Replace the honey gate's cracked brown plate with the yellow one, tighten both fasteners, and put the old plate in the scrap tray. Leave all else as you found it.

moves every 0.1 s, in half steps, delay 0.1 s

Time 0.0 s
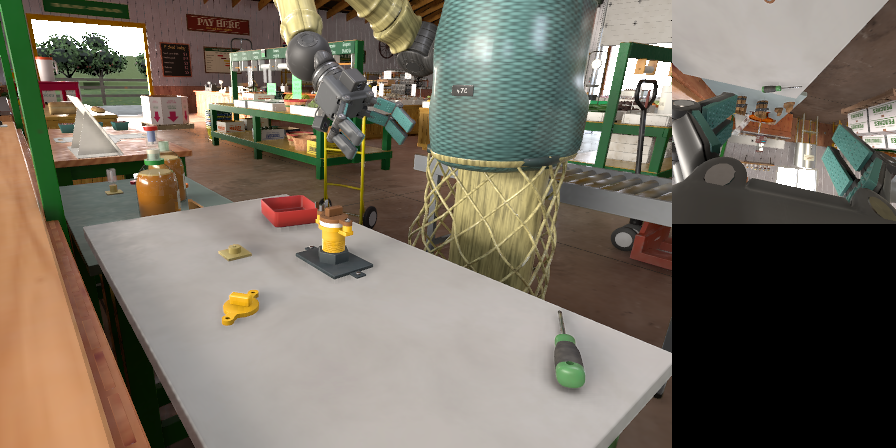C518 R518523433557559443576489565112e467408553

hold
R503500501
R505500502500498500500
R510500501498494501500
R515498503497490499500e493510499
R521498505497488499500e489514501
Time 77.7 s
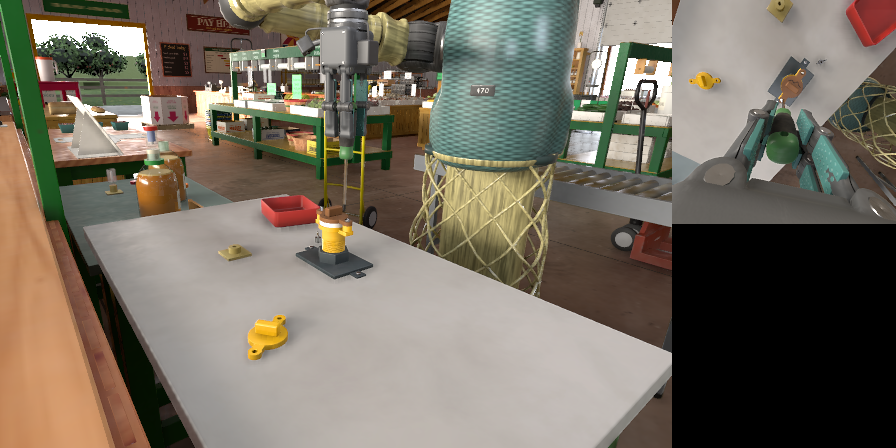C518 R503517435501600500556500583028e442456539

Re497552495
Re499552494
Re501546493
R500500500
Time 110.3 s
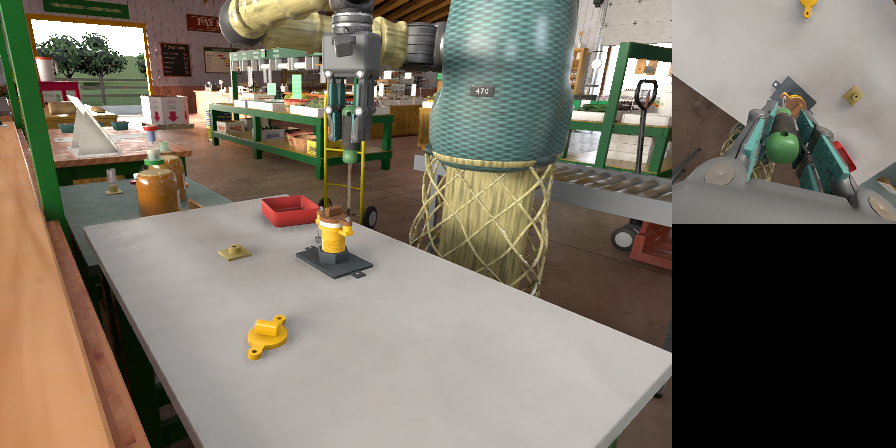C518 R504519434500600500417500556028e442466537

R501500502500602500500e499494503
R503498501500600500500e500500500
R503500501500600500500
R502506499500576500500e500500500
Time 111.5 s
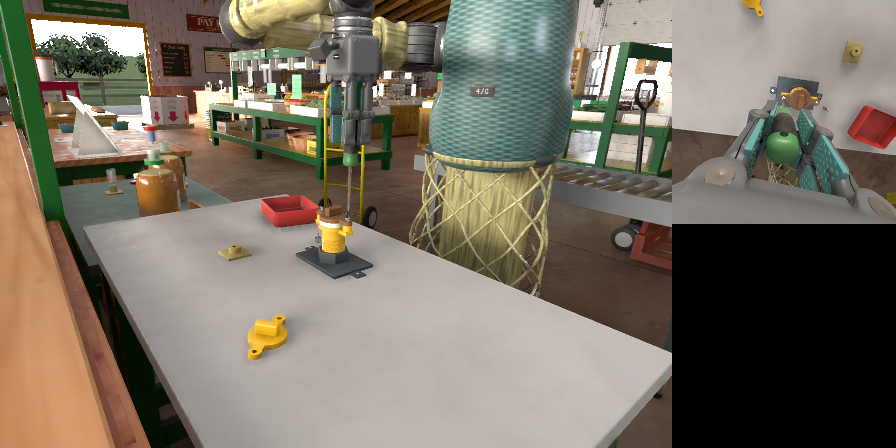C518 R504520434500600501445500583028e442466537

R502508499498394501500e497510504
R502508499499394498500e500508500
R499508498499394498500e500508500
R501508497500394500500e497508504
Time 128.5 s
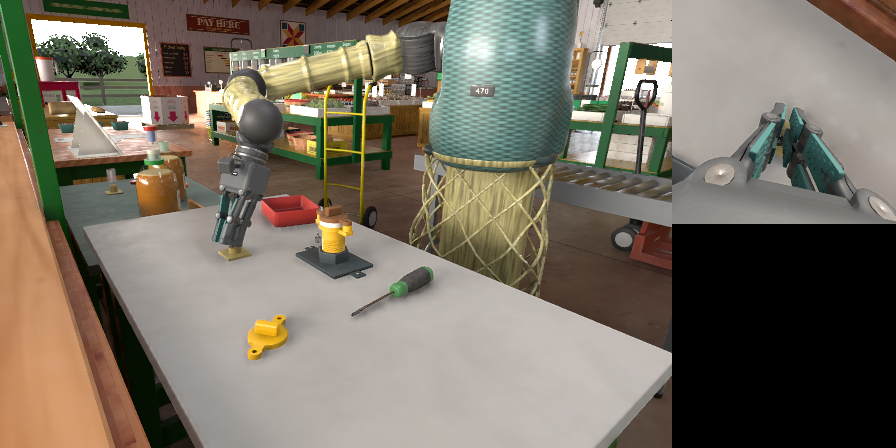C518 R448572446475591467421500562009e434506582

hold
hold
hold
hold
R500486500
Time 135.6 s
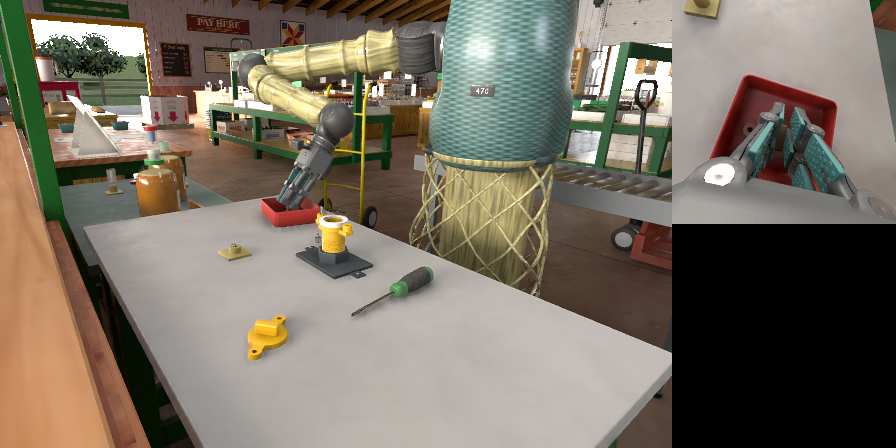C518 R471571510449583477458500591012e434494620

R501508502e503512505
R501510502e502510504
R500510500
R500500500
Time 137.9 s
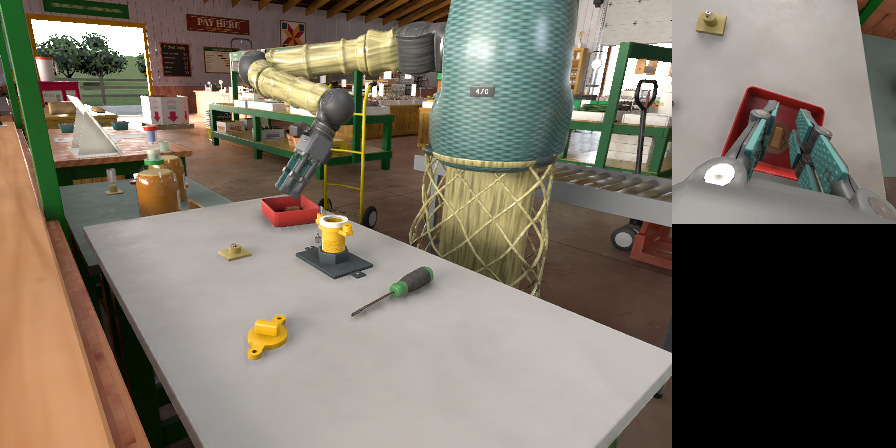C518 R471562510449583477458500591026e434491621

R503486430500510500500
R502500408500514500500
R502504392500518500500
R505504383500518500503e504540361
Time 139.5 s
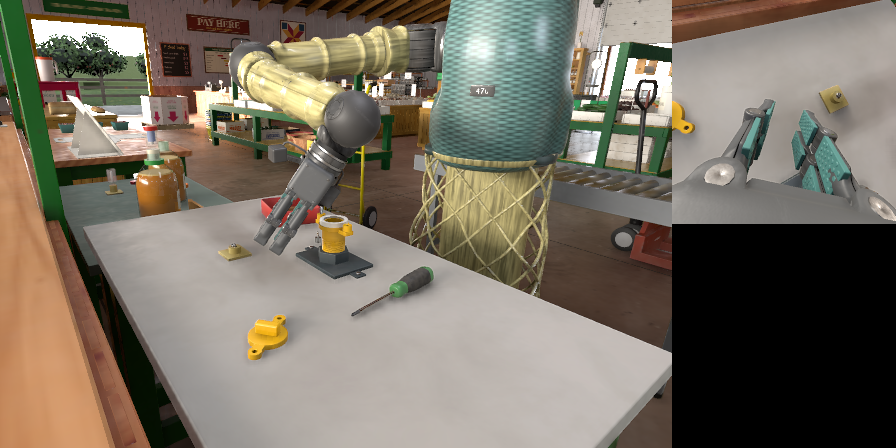C518 R473562420445583504506499600035e450492523

R504508386498516501500e580514404
R503506393496514502500e580508413
R503506405498514501500e583506418
R502506417498512501500e580506429
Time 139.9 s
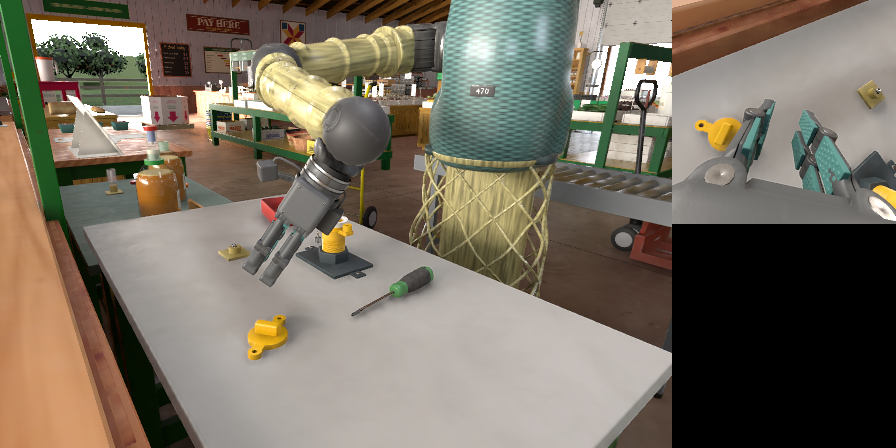C518 R474563395446584511519499598035e468494501

R502506433498508501500e567506448
R500506450498506501500
R497504474
hold
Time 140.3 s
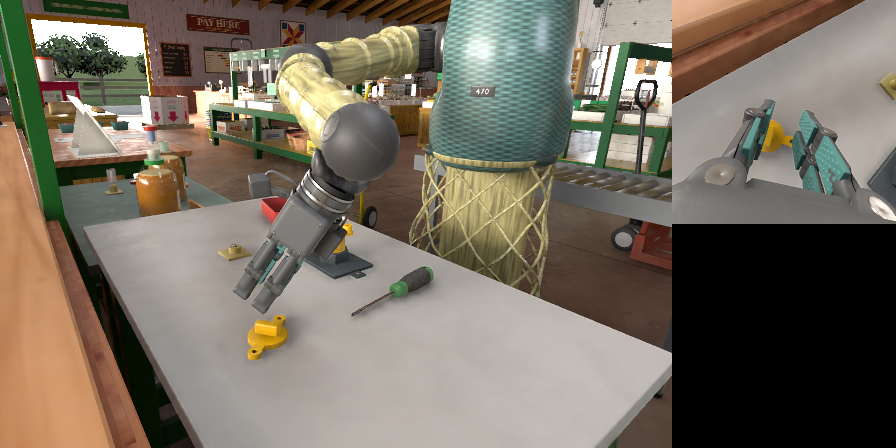C518 R475564380448584516527499596035e484495487

hold
hold
hold
hold
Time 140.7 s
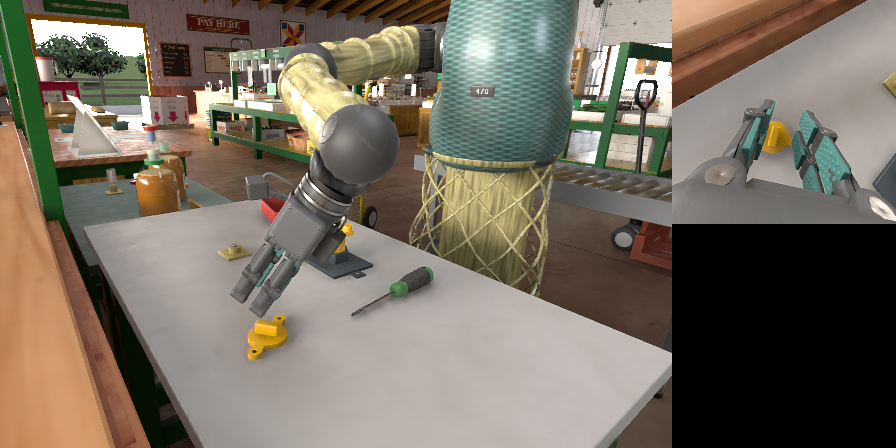C518 R474564379447583516527499596035e485495487

R500518496498498501493
R499534494498498501491
R502540495
R501530497
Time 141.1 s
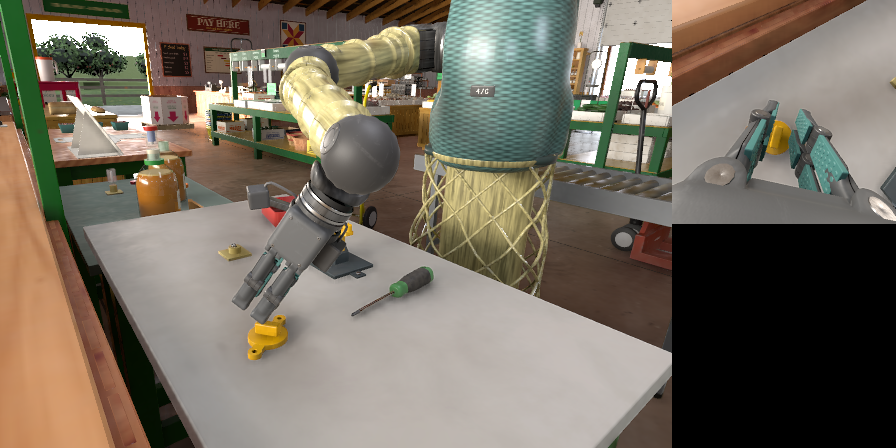C518 R474568378447583514526500597026e486497486

R500518500
hold
hold
R500500500500500500481
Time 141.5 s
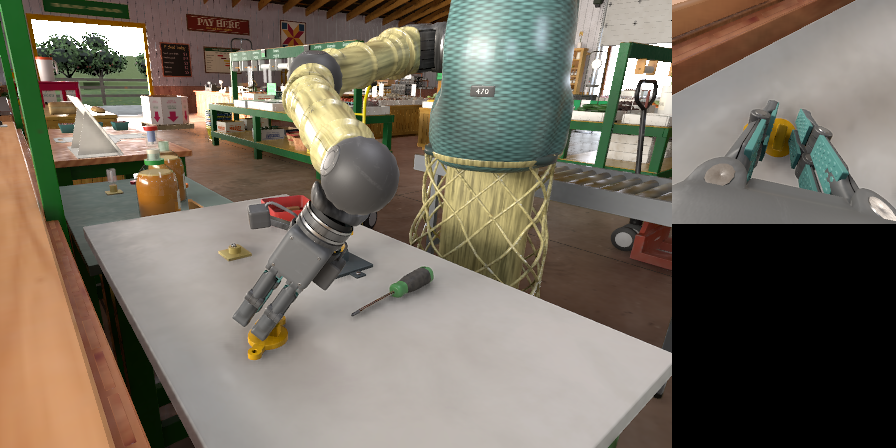C518 R474573378447583514526500597026e487499486

hold
hold
hold
hold
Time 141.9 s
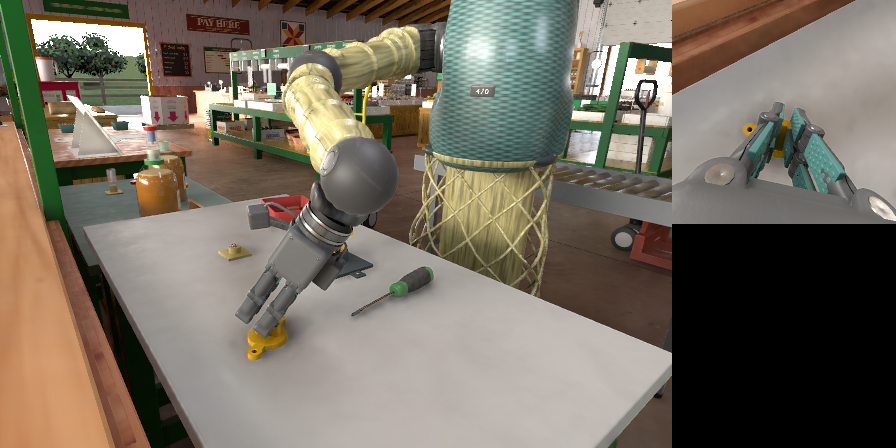C518 R474573378447583514526500597012e487499486

hold
R502484499e497500504
R501470502500498500500
R505460513500494500500
R508458527500490500500
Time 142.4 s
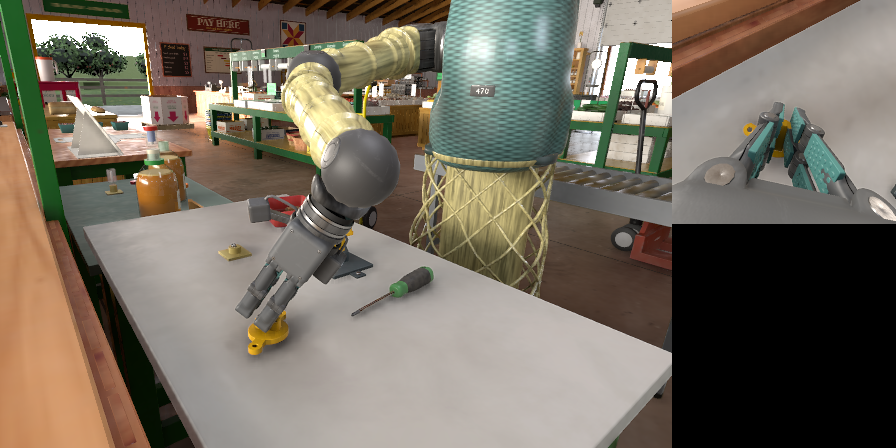C518 R474570378447583514526500597012e486498486

R517458548500480500500e431480549
R524462569502472499500e415478569
R528462585502466499500e411474578
R531456595502464499500e413470584
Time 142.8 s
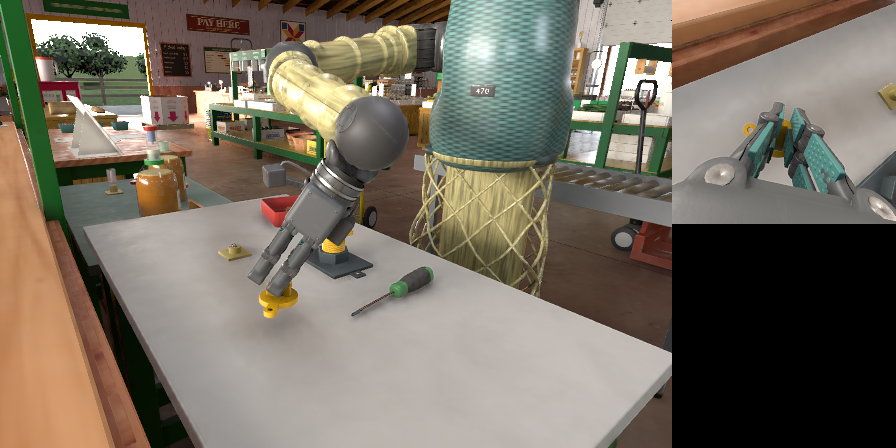C518 R478561387445583506511501599012e472493497

R535456597502462499500e420470587
R534458595502462499500e430470584
R534458595502462499500e435468585
R534460595502462499500e443474583
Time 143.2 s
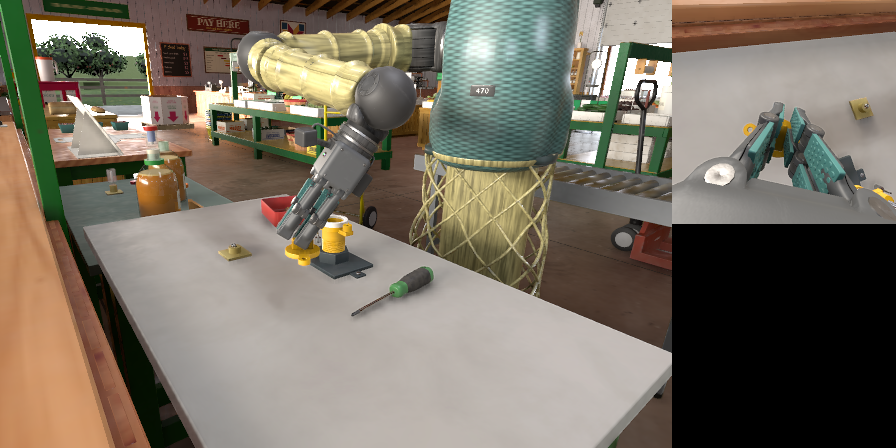C518 R485552408445583489483501598012e455487516

R533464594502464499500e447474583
R530468588502466499500e457476576
R530478580502468499500e465486569
R525484566502472499500e470486562
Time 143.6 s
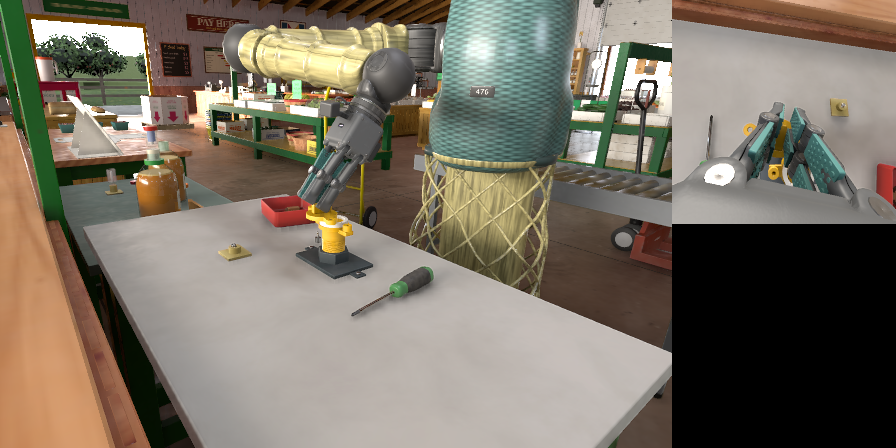C518 R492545428450583475457501590012e443481533

R520500553502476499500e480494547
R516508542502482499500e484502538
R510508522e491504521
R504504507
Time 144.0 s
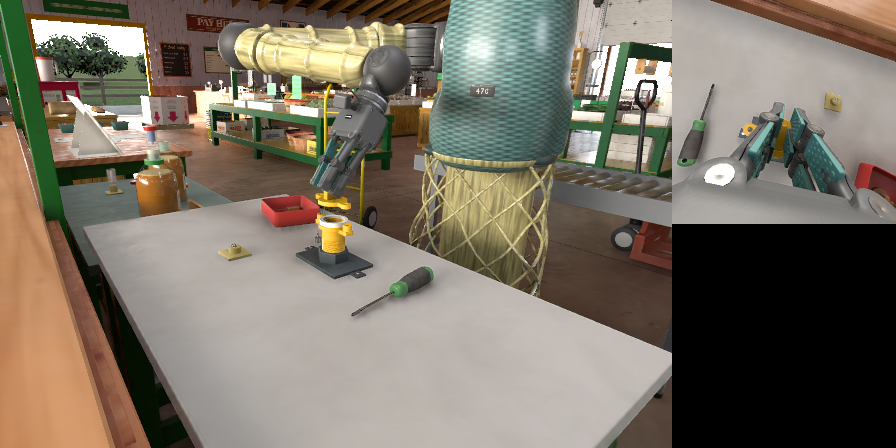C518 R496543440456583467441501581012e438480544

hold
R502500499501498502500
hold
R500500500500500500500
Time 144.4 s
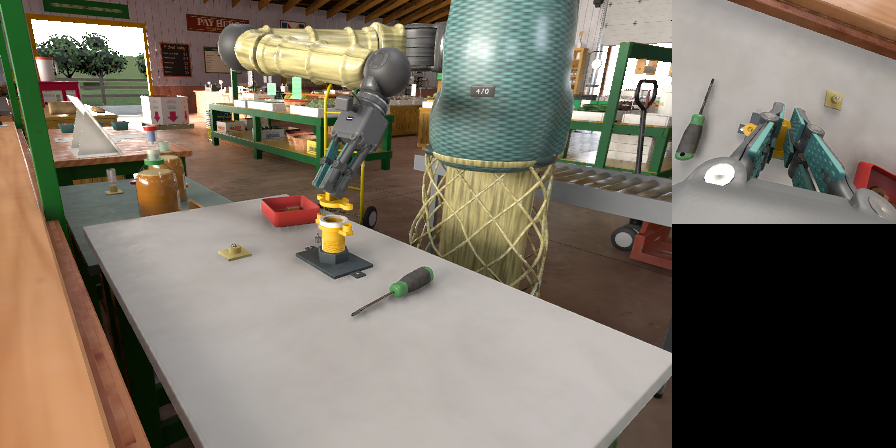C518 R497544441456583467440500580012e438480545

hold
hold
R500506500
R500512500
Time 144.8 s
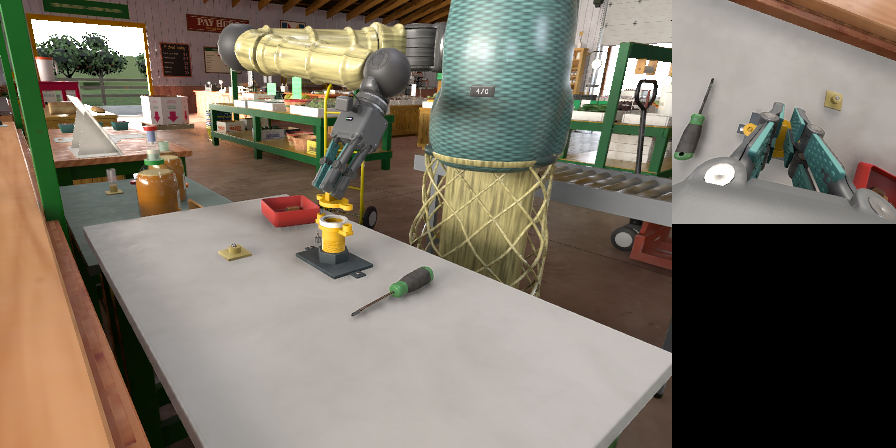C518 R497544441456583467440500580012e438480545

R502516499
R502516499
R500516500
R500516500
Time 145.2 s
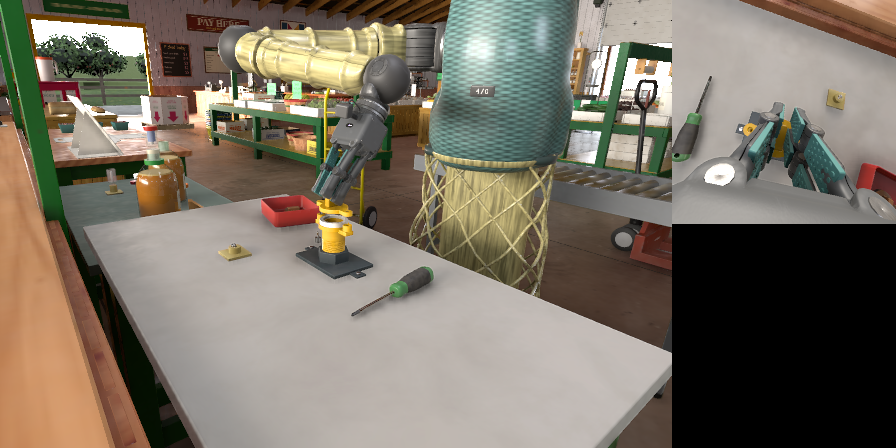C518 R496547441456583467440500580012e438481545

R500518500
R502516499
R502510499
hold
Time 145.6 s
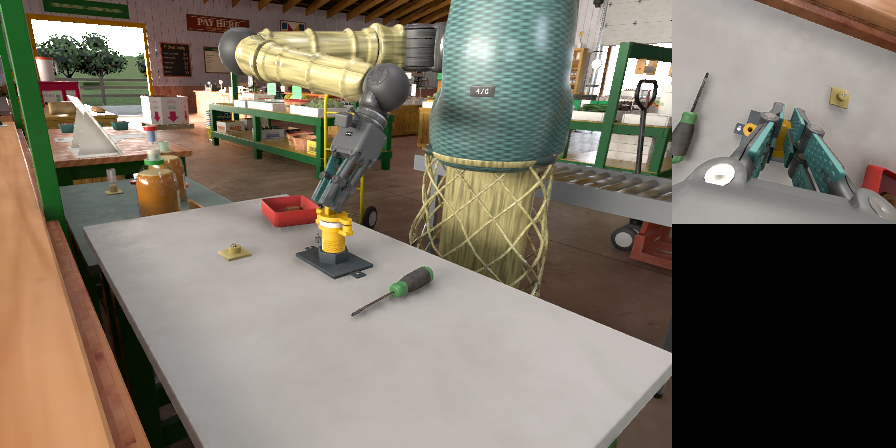C518 R496551440456583467440500580012e439483544

R501500502
hold
R500500500500500500514
hold
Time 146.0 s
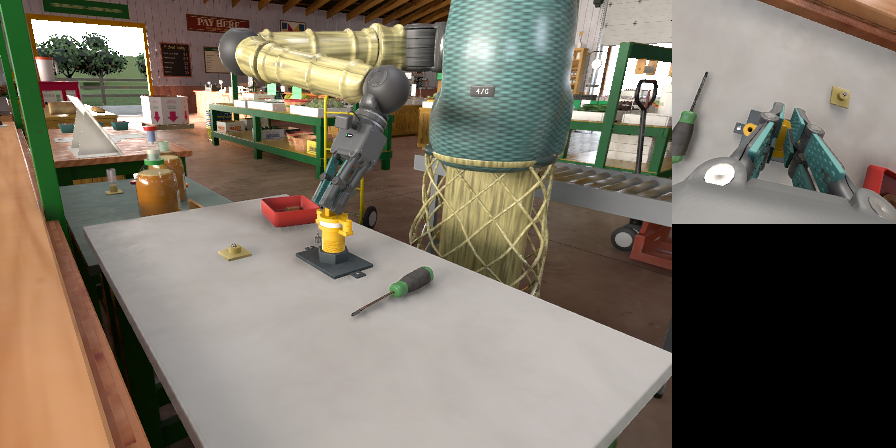C518 R496551441456583467440500580012e439483544

hold
hold
hold
hold
R502488499e497500504
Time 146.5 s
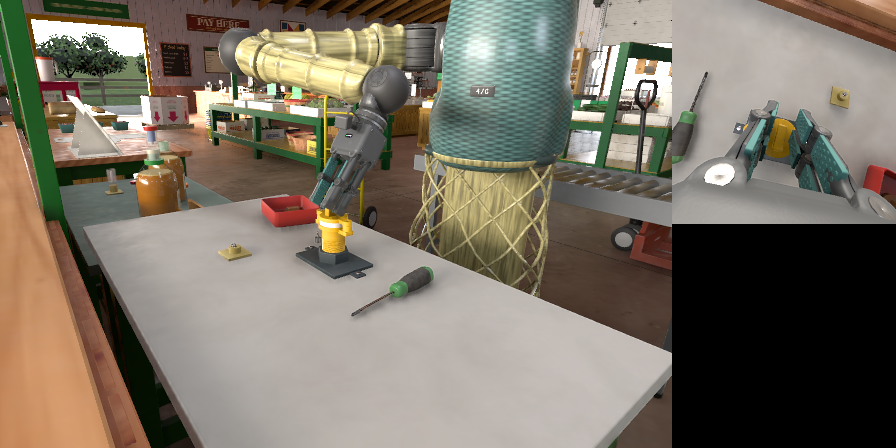C518 R496551441456583467440500580026e439483544

R503476501e497494504
R501472502e497488504
R498472501e499490503
R487472500
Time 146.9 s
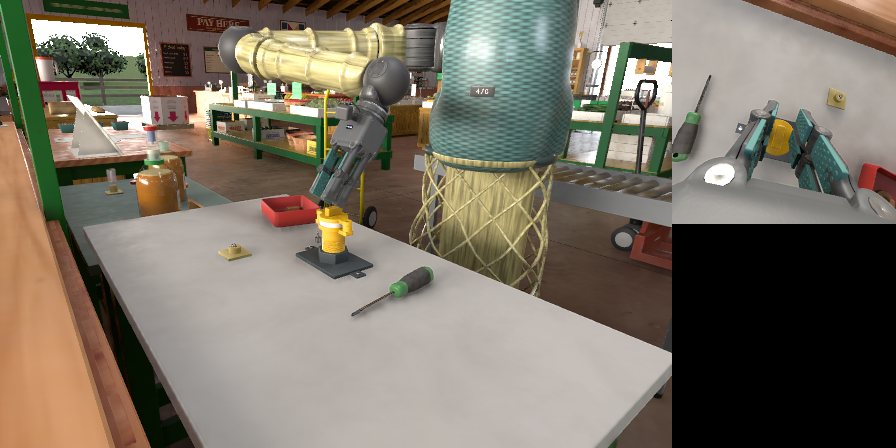C518 R496547441456583467440500580026e438482545

R470476503501496497500
R445488507503492496500
R424502512504490495500e478498569
R411518512504488495500e477502579
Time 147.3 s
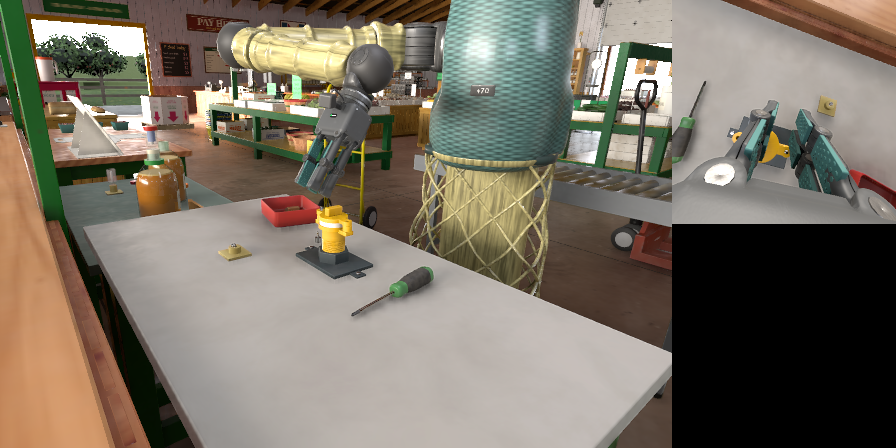C518 R488543442459585467437500578026e436478551

R405530510506486494500e480508577
R408540511506486494500
R413550511506486494500
R422556511504486495500
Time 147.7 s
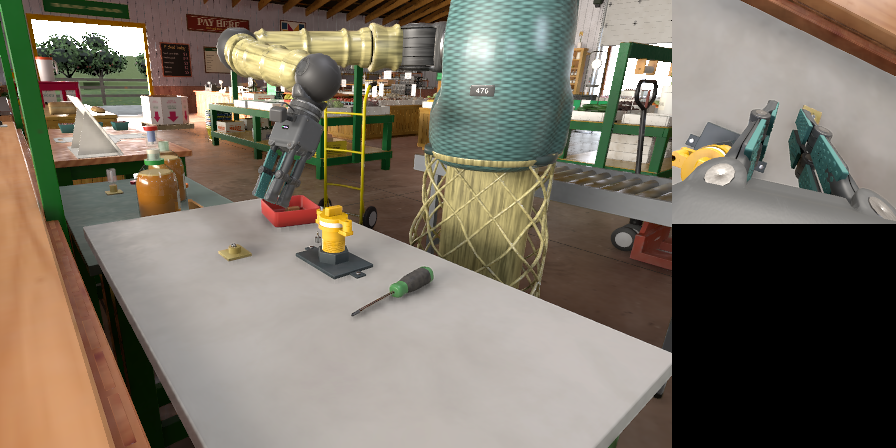C518 R468551444466588467430500571026e432480567

R430554509504486495500e495520541
R440550507504488495500e497520531
R451546506503492496500
R462538505502494499500
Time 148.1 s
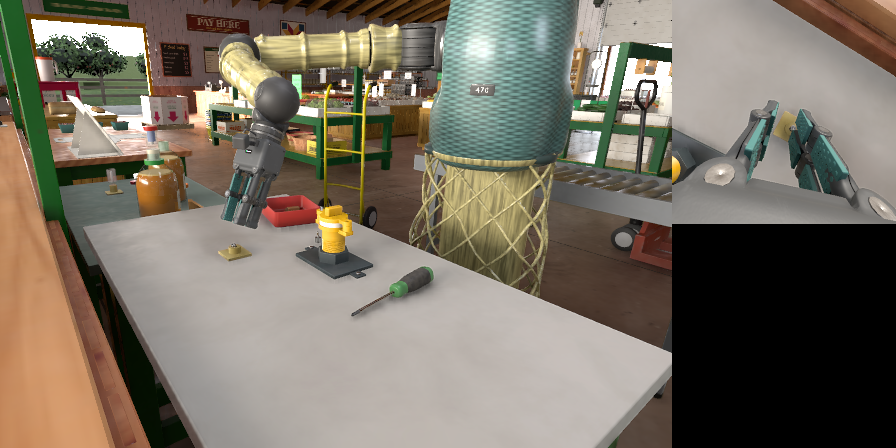C518 R453562446473590467423500564026e431483576

R470528503502494499500
R485514501
hold
hold
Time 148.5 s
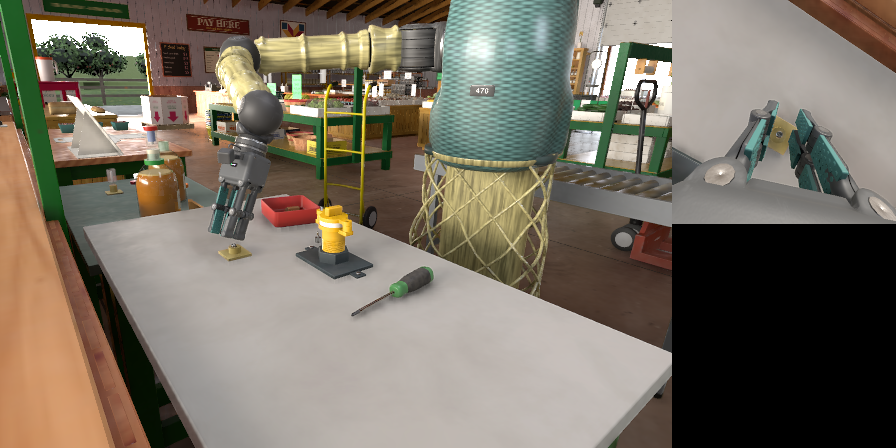C518 R448567447475591467421500562026e431484578

hold
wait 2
R500502500500500500495
R500506500
R499510498500498500500
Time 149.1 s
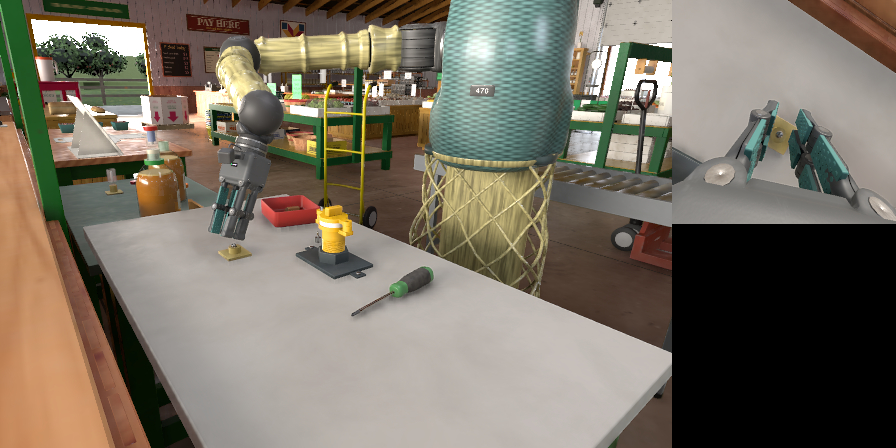C518 R448568447474591467421500562023e431484578

R501510497
R502510499
R503510501
R501510502
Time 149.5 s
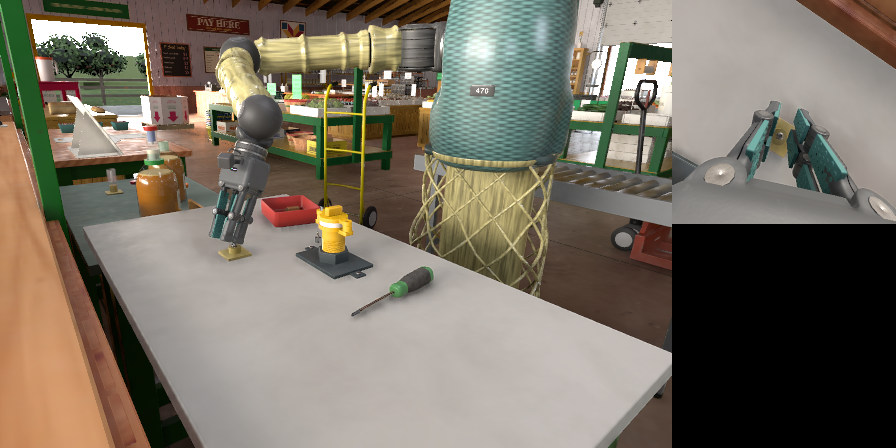C518 R448570446475591467421500561021e431485577

R500512500
R500510500
R502500499
hold
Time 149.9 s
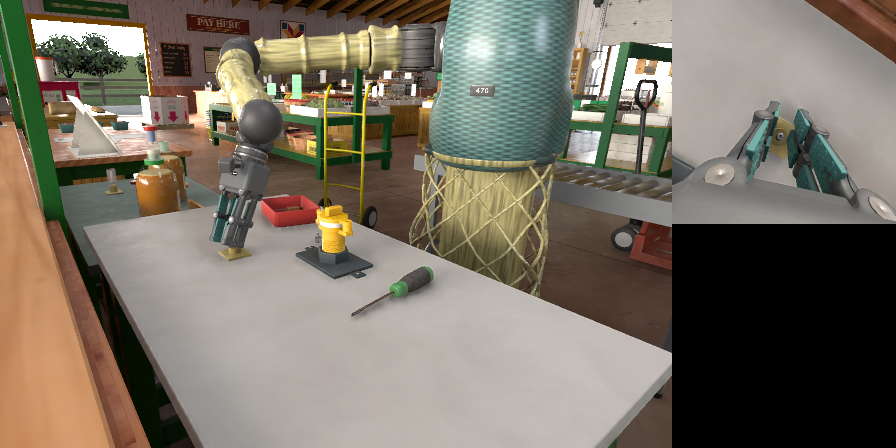C518 R448572447475591467421500561021e431486577

hold
hold
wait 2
R500500500500500500487
hold
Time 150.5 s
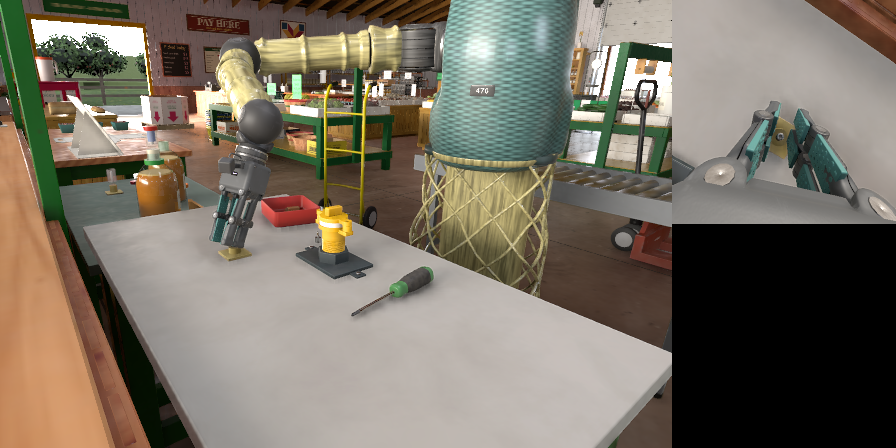C518 R448572447475591467421500561021e431485577

hold
hold
hold
hold
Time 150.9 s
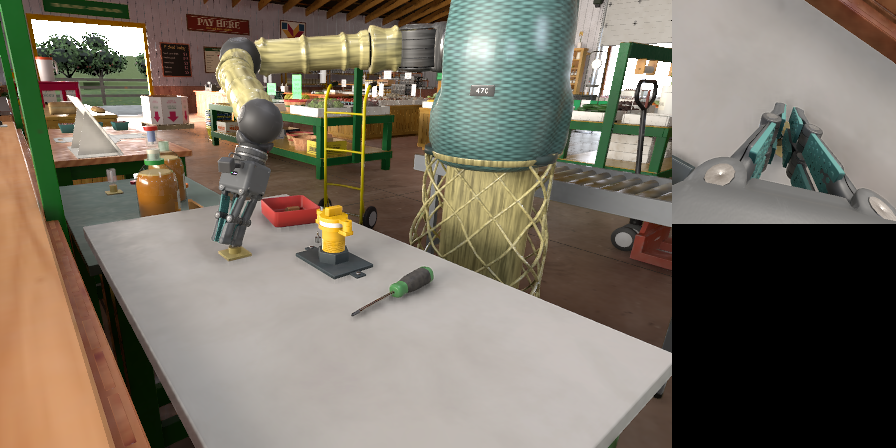C518 R448571447475591467421500561008e431485577

R500488500500500500497
R500474500500500500507
R502464499
R504464498
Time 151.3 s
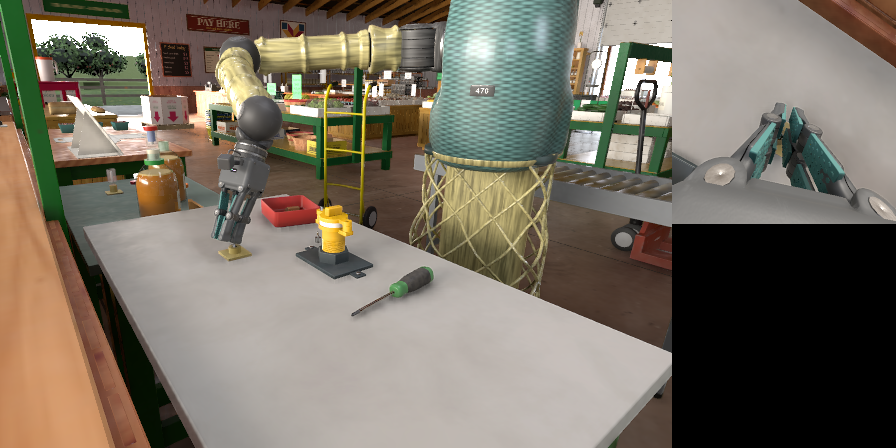C518 R447569447475591467421500561008e431484578

R516464496501502502500
R529460491501504502500
R552458483502508499500e503490469
R575460479502510499500e506494456
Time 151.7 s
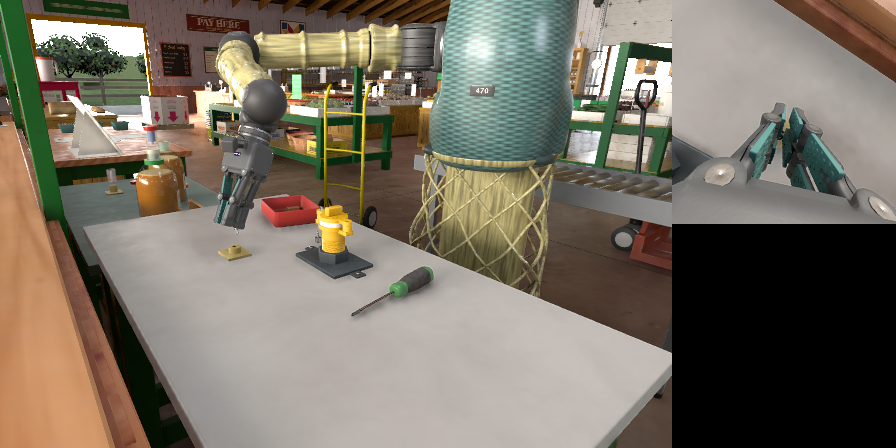C518 R450561446474591467422500562008e431481576

R590460476500512500500e510494440
R597456472500514500500e513490432
R598456472500514500500e517484422
R600458471500514500500e521488418
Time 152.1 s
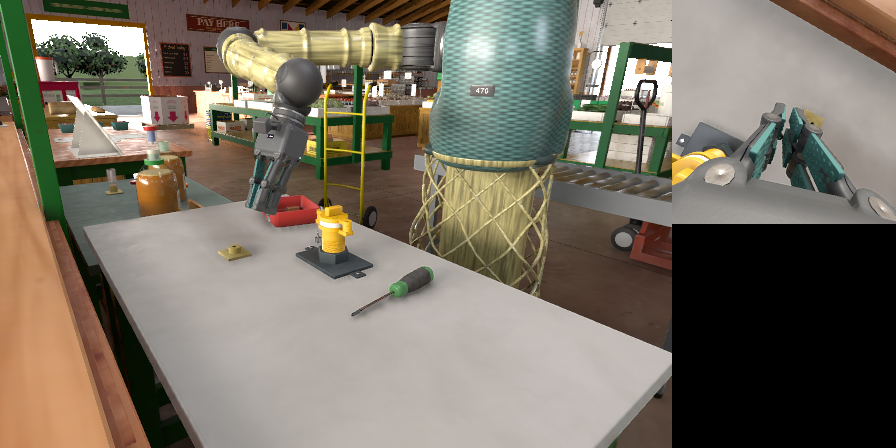C518 R468552441471591470427500569008e432479565

R598464472502514499500e525492416
R595470473500514500500e528488417
R583486477500512500500e528498426
R571496480500510500500e526504436
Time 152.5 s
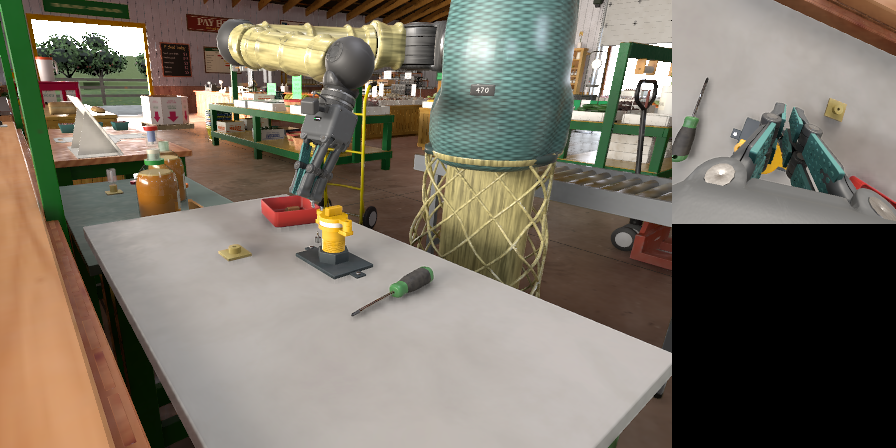C518 R489544435468591473435500576008e437477547

R551514486500508500500
R536524492500506500500
R519518497
hold
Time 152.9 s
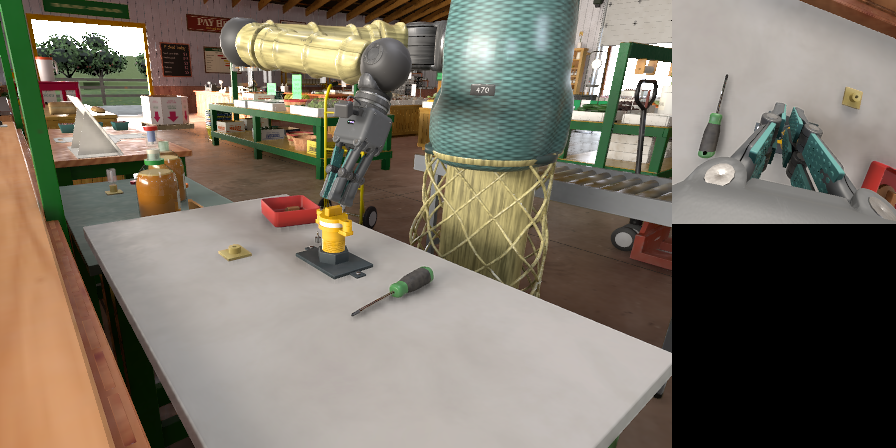C518 R501546431466591475440500580008e442478536

hold
R500500500
R500502500
R501508502
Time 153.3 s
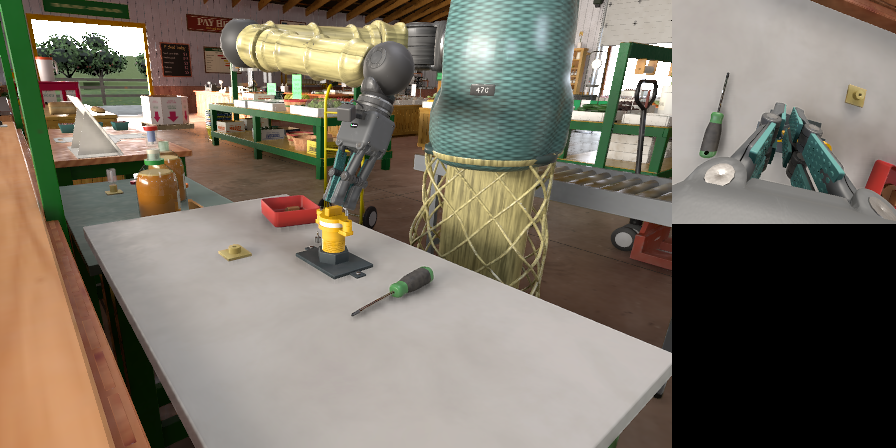C518 R501547431466591475440500580008e442478535

R501512502
R501514502
R500514500
R500516500
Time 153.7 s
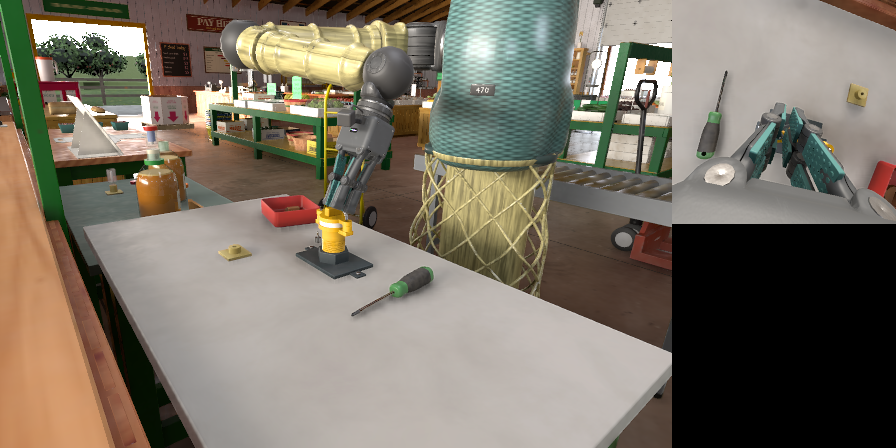C518 R501549432466591476440500580008e442479535

R500514500
R500508500e502514499
Re502510499
hold
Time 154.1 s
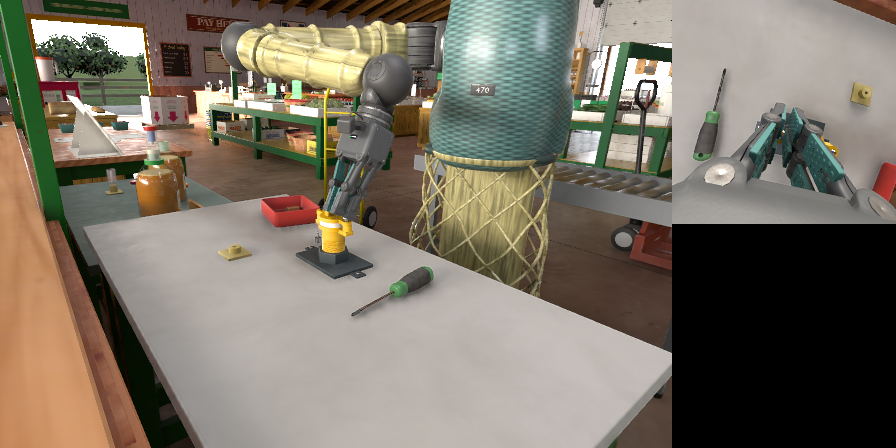C518 R502552432467591475440500580008e442481535

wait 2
R497504499
R499504498
hold
R500504500
